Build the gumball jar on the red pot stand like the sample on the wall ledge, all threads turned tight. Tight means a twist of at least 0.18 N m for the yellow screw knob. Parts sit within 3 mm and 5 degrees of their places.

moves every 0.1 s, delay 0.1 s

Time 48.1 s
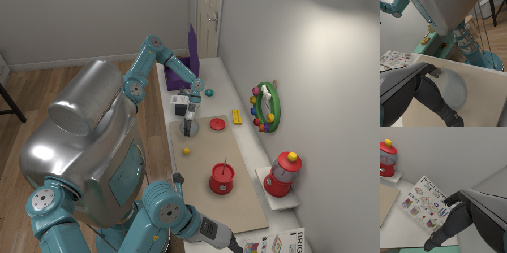C548 R513655303500600500596500472096t515488623i521606624m504606625e451652266 L498740475500600500522500598096t515515622i521384618m504387622e453650515

Lt500493503
hold
hold
Lt500497501i500502501m500502501
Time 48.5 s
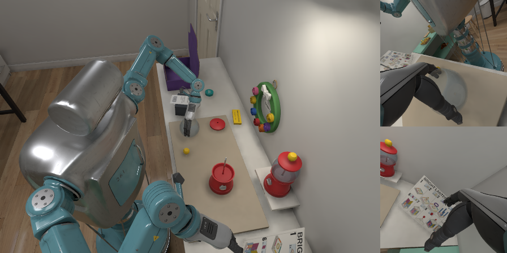C548 R513655303500600500596500472096t515488623i521606624m504606625e451652266 L498740476500600500522500598096t515510624i521384618m504387622e453650515

Lt500487503i500508503m500506501
Lt501477504i500514505m500509502
Lt501474503i500514504m500510501
Lt500475503i499516505m500513503
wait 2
L500489500
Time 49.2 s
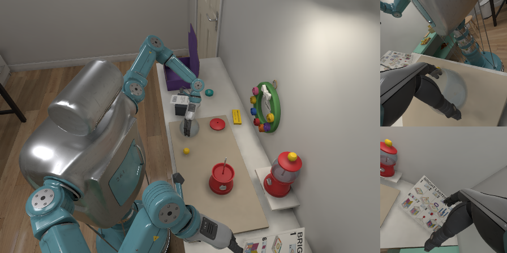C548 R513655303500600500596500472096t515488623i521606624m504606625e451652266 L498740475500600500522500598096t515505625i521388620m504388623e453650515

L501476499
L504463492
L507457484
L512458474
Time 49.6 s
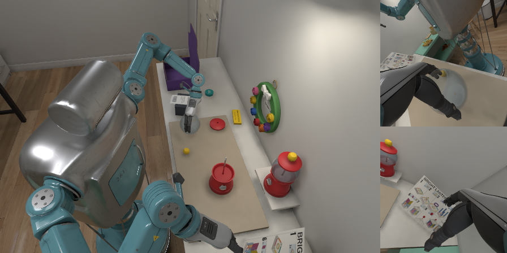C548 R513655303500600500596500472096t515488623i521606624m504606625e451652266 L499726472500600500522500598096t515505625i521388620m504388623e449646516

L516462467
L518465464
L518465463
L517465463
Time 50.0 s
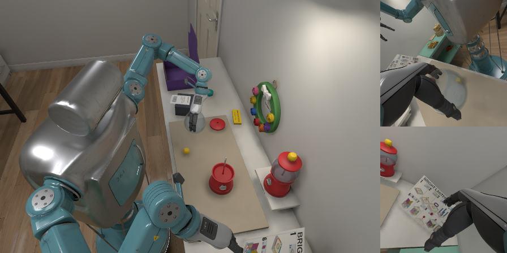C548 R513655303500600500596500472096t515488623i521606624m504606625e451652266 L507709456500600500522500598096t515505625i521388620m504388623e455649515

L518466463
L518466463
L518465463
L518465463
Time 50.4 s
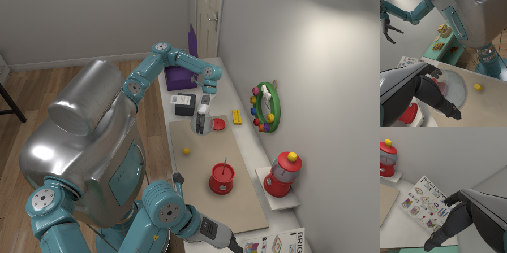C548 R513655303500600500596500472096t515488623i521606624m504606625e451652266 L514696442500600500522500598096t515505625i521388620m504388623e470658510

L518466462
L518469461e544510469
L519472459e543503465
L521480456
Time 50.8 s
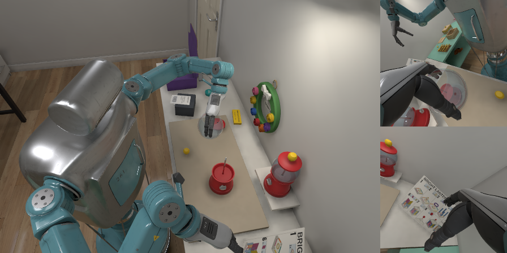C548 R513655303500600500596500472096t515488623i521606624m504606625e451652266 L522682426500600500522500598096t515505625i521388620m504388623e489663497

L522490454
L522500453
L521506454t499476503m501513502
L518508462
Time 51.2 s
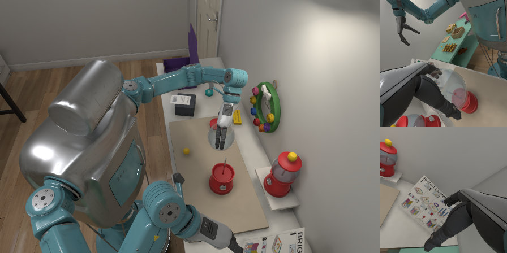C548 R513655303500600500596500472096t515488623i521606624m504606625e451652266 L531681406500600501522500598096t515505625i521388620m504388623e503664480

L513508472
L507505486
hold
L500500500
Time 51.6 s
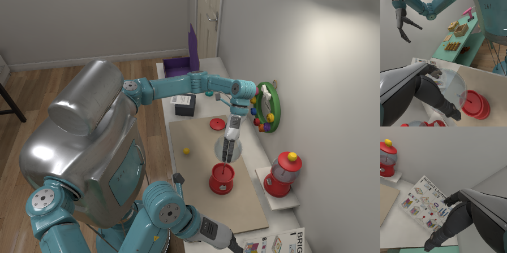C548 R513655303500600500596500472096t515488623i521606624m504606625e451652266 L535683399500600500522500598096t514506625i521388620m504388623e507665473

hold
hold
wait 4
L500501501
L500504502
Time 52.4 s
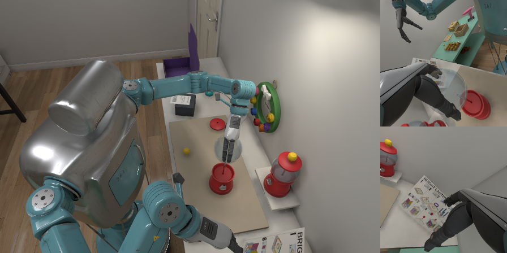C548 R513655303500600500596500472096t515488623i521606624m504606625e451652266 L535683399500600500522500598096t514506625i521388620m504388623e507665474

L500506502
L500507501
L500507500
L500506500
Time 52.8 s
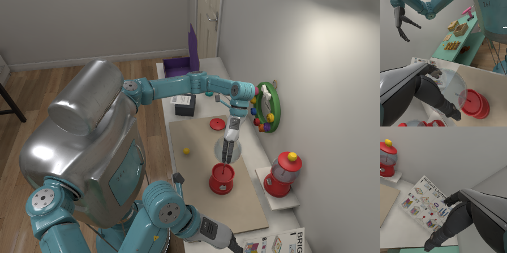C548 R513655303500600500596500472096t515488623i521606624m504606625e451652266 L535686399500600500522500598096t514506625i521388620m504388623e506667474

L500504500
hold
hold
hold
L500510500
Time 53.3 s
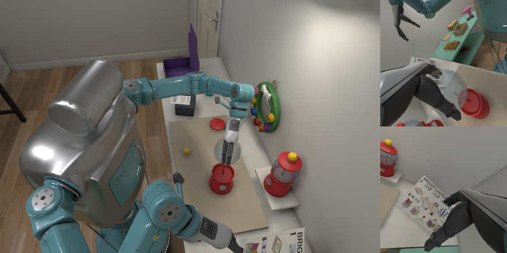C548 R513655303500600500596500472096t515488623i521606624m504606625e451652266 L535687399500600500522500598096t514506625i521388620m504388623e506667475

L500522500
L500532500e495511507
L500537500
L500538500
